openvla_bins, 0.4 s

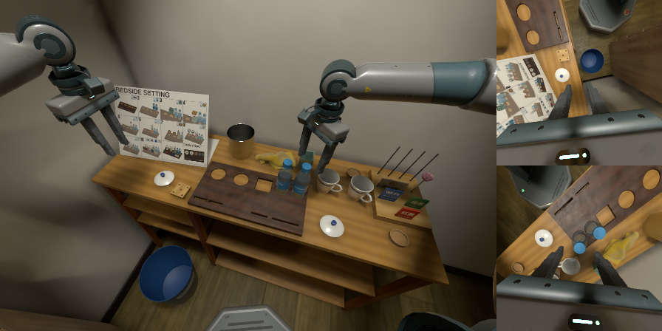R 199 -15 630, 0 67 74, -43 -67 60, 78. L -370 -56 554, 0 67 74, -37 69 -62, 37. Base. Camera 652, 0 -67 -74

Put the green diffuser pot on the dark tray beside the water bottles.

162 109 175 128 167 172 155 128 128 128 128 128 128 74 128 128 128
